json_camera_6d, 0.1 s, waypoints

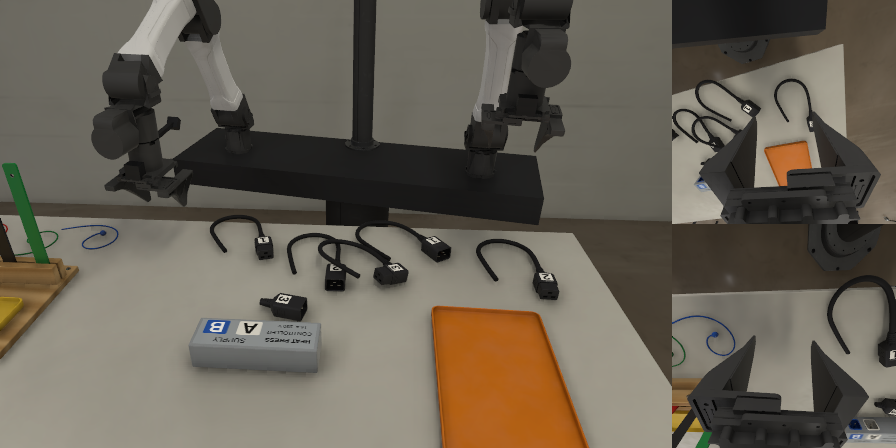R -339 -51 1024, -2 86 52, 98 12 -17, 75. L 314 -143 910, 1 85 53, 97 12 -21, 75. Camera 539, -1 -87 -49
{"right": {"position": [-0.339, -0.051, 1.024], "rotation": [0.206, -0.501, 0.841, 0.978, 0.125, -0.165], "gripper": 0.075}, "left": {"position": [0.314, -0.143, 0.910], "rotation": [0.241, -0.518, 0.820, 0.970, 0.124, -0.207], "gripper": 0.075}}

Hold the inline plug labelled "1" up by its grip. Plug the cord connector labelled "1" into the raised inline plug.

{"right": {"position": [-0.339, -0.051, 1.024], "rotation": [0.206, -0.501, 0.841, 0.978, 0.125, -0.165], "gripper": 0.071}, "left": {"position": [0.314, -0.143, 0.910], "rotation": [0.241, -0.518, 0.820, 0.970, 0.124, -0.207], "gripper": 0.073}}
